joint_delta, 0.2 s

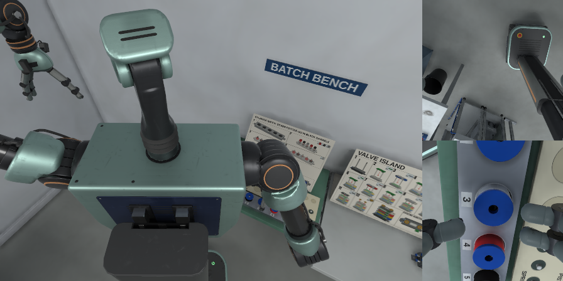R joints -25 26 106 24 -79 27, 281 -354 859, 0 0 -100, 94 -34 0, 46, tips 0 -32 130, 12 31 130, -12 31 130. L joints 18 131 117 -46 90 -70, 339 393 1446, 0 0 -100, 0 -100 0, 126, tips 0 75 145, 12 -74 147, -12 -74 147. Torso joints 902. Base. Camera -235 -92 1882, 66 0 -75, 0 -100 1

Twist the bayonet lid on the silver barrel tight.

R505490499493497481501t500500500i500500500m500500500 L500501501501499500500 B500500500
